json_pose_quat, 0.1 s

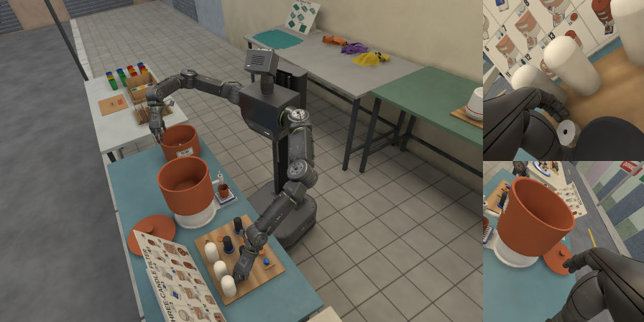R 519 -297 1036, 0 -1 -100, 70 71 -1, 81, tips 12 -11 103, 20 89 104, 5 90 105, -8 33 56, -18 33 51. L 657 401 743, 0 0 -100, -100 -8 0, 44, tips 13 -11 104, 20 -68 106, 5 -68 105, -9 -34 56, -18 -33 50. Base. Camera 951 893 1858, -45 -60 -66, -73 68 -11
{"right": {"position": [0.519, -0.297, 1.036], "rotation": [0.000, 0.381, 0.925, -0.004], "gripper": 0.081, "thumb": [0.012, -0.011, 0.103], "index": [0.020, 0.089, 0.104], "middle": [0.005, 0.090, 0.105], "ring": [-0.008, 0.033, 0.056], "little": [-0.018, 0.033, 0.051]}, "left": {"position": [0.657, 0.401, 0.743], "rotation": [0.000, -0.736, 0.677, 0.002], "gripper": 0.044, "thumb": [0.013, -0.011, 0.104], "index": [0.020, -0.068, 0.106], "middle": [0.005, -0.068, 0.105], "ring": [-0.009, -0.034, 0.056], "little": [-0.018, -0.033, 0.050]}, "base": [0.000, 0.000, 0.000]}

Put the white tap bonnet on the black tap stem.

{"right": {"thumb": [0.012, -0.011, 0.104], "index": [0.020, 0.089, 0.105], "middle": [0.006, 0.090, 0.106], "little": [-0.018, 0.032, 0.051]}, "left": {"thumb": [0.013, -0.012, 0.104], "index": [0.020, -0.067, 0.106], "little": [-0.017, -0.033, 0.050]}}
